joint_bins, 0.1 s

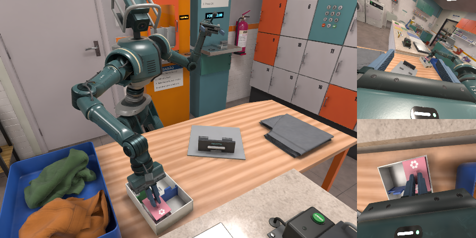R joints 42 88 -58 68 -87 55 15, 400 -688 937, 30 -14 -95, -57 -82 -6, 8. L joints 42 42 16 115 -70 81 -3, 412 237 1337, 41 -91 -7, -89 -41 21, 110. Torso joints 453. Base. Camera 634 -1119 1536, -28 82 -50, 95 31 -2

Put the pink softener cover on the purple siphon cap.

128 127 128 127 128 128 127 0 128 128 128 128 128 128 128 255 128 128 128 128
